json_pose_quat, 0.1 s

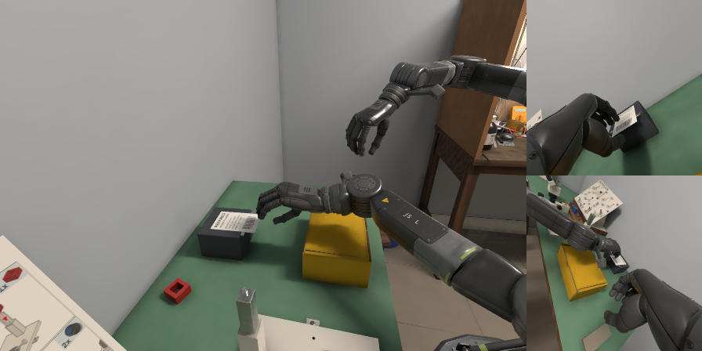R 487 -226 195, 15 10 -98, 80 58 18, 26, tips 15 26 124, 21 67 125, 4 67 126, -13 68 122, -27 70 109. L 726 -32 103, 67 -2 -75, -74 2 -67, 25, tips 15 -27 124, 21 -67 125, 4 -67 125, -12 -68 122, -28 -70 110. Base. Camera 618 483 471, 20 -87 -44, -98 -19 -7
{"right": {"position": [0.487, -0.226, 0.195], "rotation": [0.043, 0.452, 0.887, 0.079], "gripper": 0.026, "thumb": [0.015, 0.026, 0.124], "index": [0.021, 0.067, 0.125], "middle": [0.004, 0.067, 0.126], "ring": [-0.013, 0.068, 0.122], "little": [-0.027, 0.070, 0.109]}, "left": {"position": [0.726, -0.032, 0.103], "rotation": [0.248, -0.650, 0.671, -0.257], "gripper": 0.025, "thumb": [0.015, -0.027, 0.124], "index": [0.021, -0.067, 0.125], "middle": [0.004, -0.067, 0.125], "ring": [-0.012, -0.068, 0.122], "little": [-0.028, -0.070, 0.110]}, "base": [0.000, 0.000, 0.000]}

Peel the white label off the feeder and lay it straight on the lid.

{"right": {"position": [0.487, -0.226, 0.194], "thumb": [0.014, 0.026, 0.124], "index": [0.021, 0.068, 0.125], "ring": [-0.013, 0.067, 0.122]}, "left": {"position": [0.729, -0.032, 0.099], "gripper": 0.026, "little": [-0.028, -0.069, 0.110]}}
